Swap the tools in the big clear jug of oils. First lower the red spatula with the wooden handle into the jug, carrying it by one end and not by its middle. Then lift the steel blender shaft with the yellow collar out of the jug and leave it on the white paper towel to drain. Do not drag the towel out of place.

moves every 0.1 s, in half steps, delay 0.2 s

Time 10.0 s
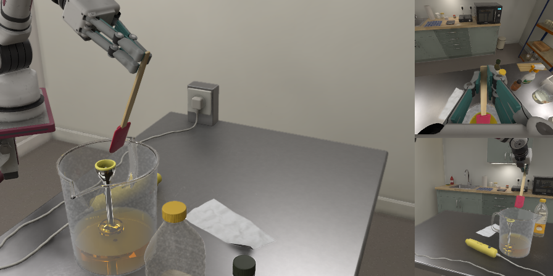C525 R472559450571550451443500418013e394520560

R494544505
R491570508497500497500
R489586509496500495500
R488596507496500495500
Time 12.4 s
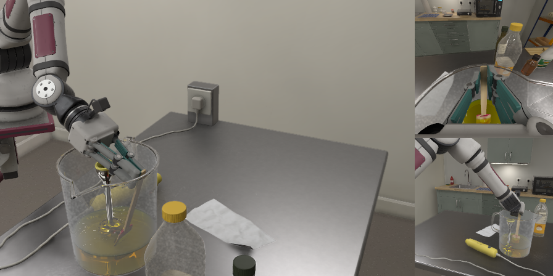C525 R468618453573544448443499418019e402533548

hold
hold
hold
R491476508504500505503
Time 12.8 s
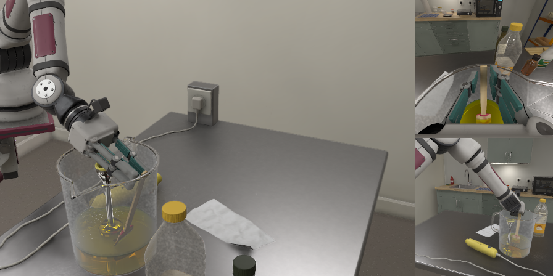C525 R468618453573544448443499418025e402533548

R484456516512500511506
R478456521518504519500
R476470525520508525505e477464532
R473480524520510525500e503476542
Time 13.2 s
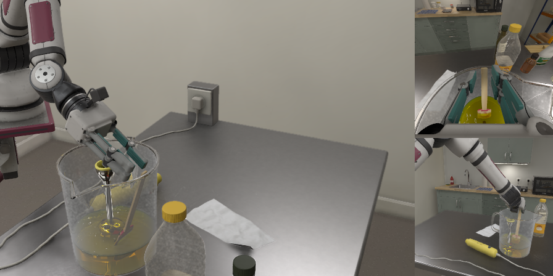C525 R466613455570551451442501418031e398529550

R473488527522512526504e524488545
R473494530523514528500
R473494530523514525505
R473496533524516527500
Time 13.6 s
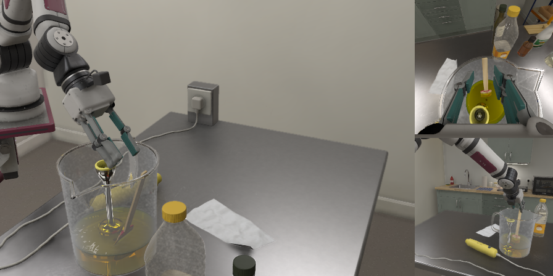C525 R460609460555571455436501423040e397523558

R471498531524518527505
R473500533525518524500
R471498531523518522500
R477498529520514518500
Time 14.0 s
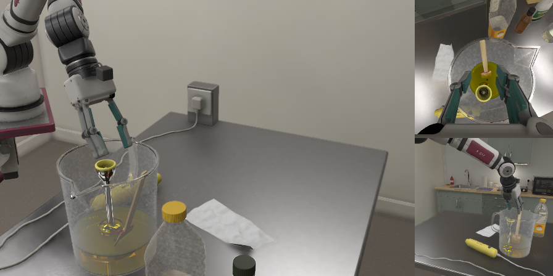C525 R455609467535586463427501432050e407525567

R484498521513510513500
R489500512509506508500
R495500507505504503503
R497498503501502502500
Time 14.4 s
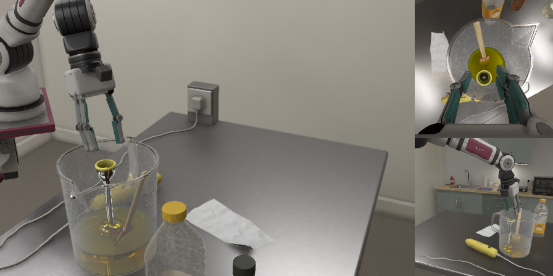C525 R450609471522593471421500439050e412527570

hold
hold
R498516501
R497534500
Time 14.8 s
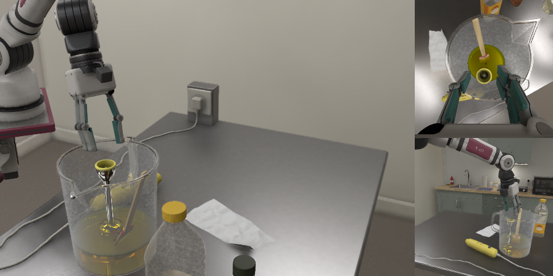C525 R450609472520594473420500440053e413528570

R497538500
R498532501
R497526503
R497522503
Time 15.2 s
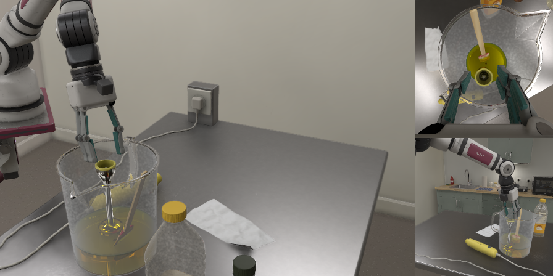C525 R450616472520594473420500440053e414530569

R497520503
R497520503
R497510503
hold
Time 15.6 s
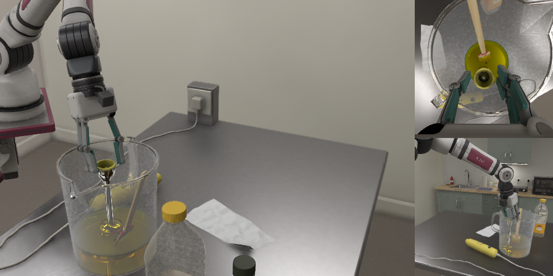C525 R450622472520594473420500440053e415531568

hold
R498496501500500500476
hold
hold
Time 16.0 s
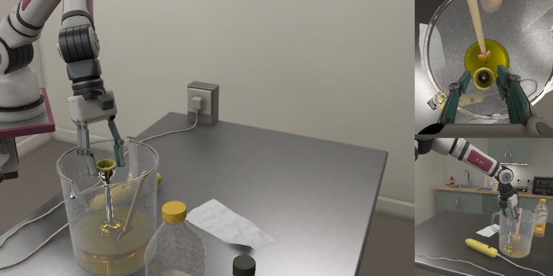C525 R450623472520594473420500440053e415532567

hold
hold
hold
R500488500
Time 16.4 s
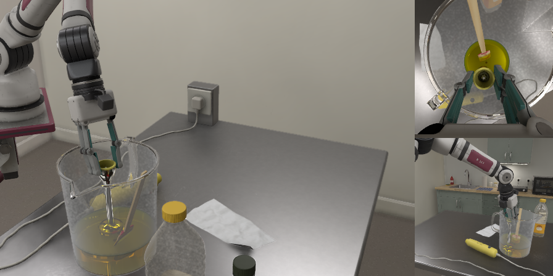C525 R450623472520594473420500440040e415532567

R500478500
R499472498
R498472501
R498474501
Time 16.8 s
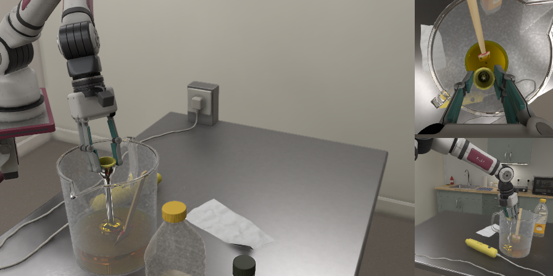C525 R450621472520594473420500440041e415532568

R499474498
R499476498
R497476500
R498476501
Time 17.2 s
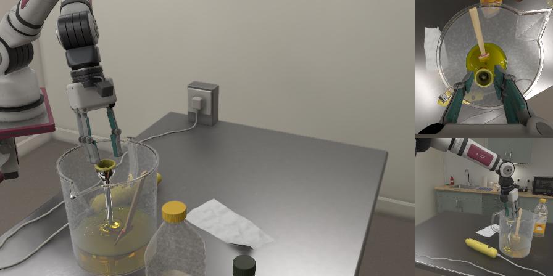C525 R450616471520594473420500440041e414530568

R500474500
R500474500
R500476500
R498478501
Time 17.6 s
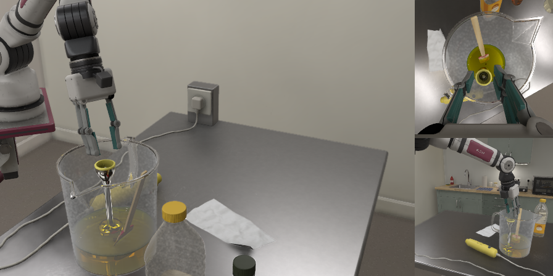C525 R450611471520594473420500440034e413529569

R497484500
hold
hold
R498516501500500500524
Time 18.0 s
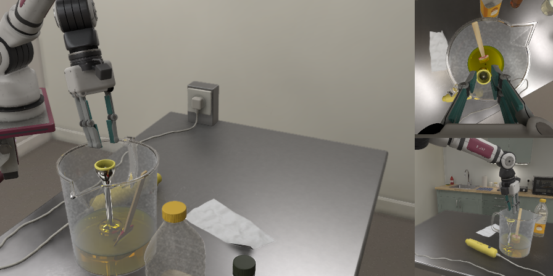C525 R450607471520594473420500440029e413528569

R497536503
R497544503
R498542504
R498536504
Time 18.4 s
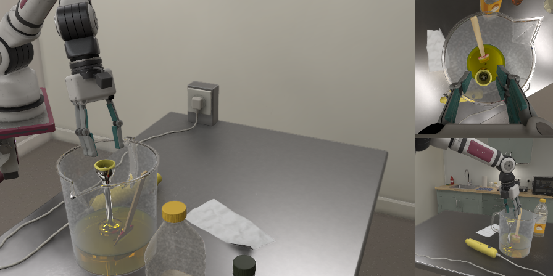C525 R450613471520594473420500440054e413529569

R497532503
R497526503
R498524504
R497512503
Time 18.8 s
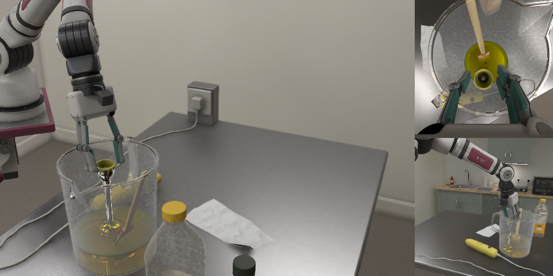C525 R450621471520594473420500440053e415532567

hold
hold
R498496501500500500476
hold
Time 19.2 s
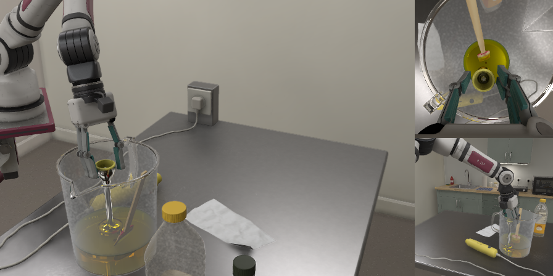C525 R450624472520594473420500440053e416533567

hold
hold
hold
hold
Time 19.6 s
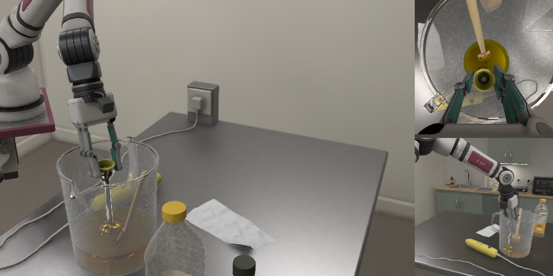C525 R450624472520594473420500440040e416533567

hold
hold
R498486501
R500478500
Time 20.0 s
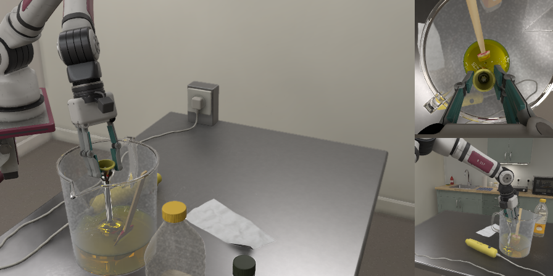C525 R450624472520594473420500440040e416533567

R500472500
R498474501
R498474501
R500474500
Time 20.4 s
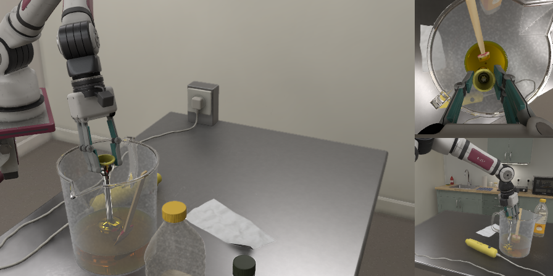C525 R450620471520594473420500440040e415532567

R499474498
R499474498
R497474500
R498474501
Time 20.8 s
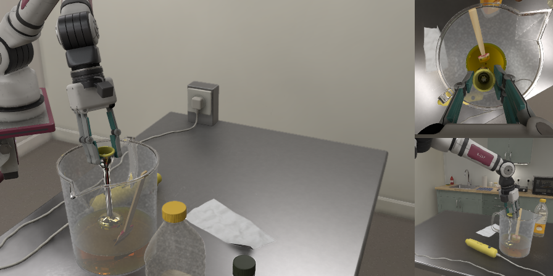C525 R450616471520594473420500440040e414531568

R500474500499500498500
R500474500
R499474498
R499474498
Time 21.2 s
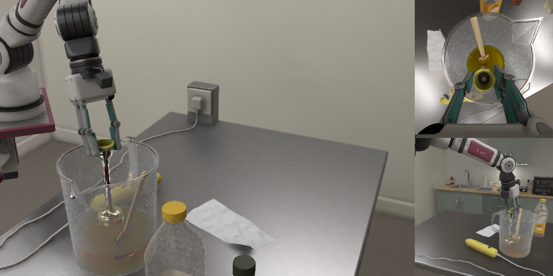C525 R450611471521594472420500440040e414530569

R497474500
R497474500
R498474501
R500476500
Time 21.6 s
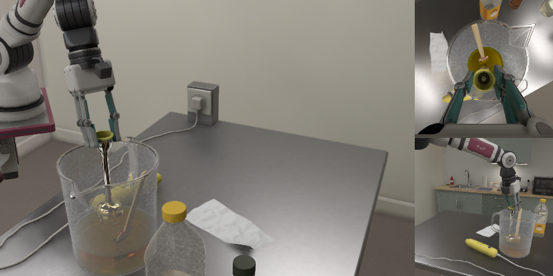C525 R450606470521594472420500440040e413529569

R500484500
hold
hold
hold
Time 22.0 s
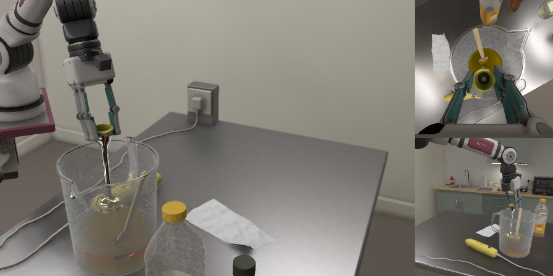C525 R451603470521594472420500440040e412528569

hold
hold
hold
hold
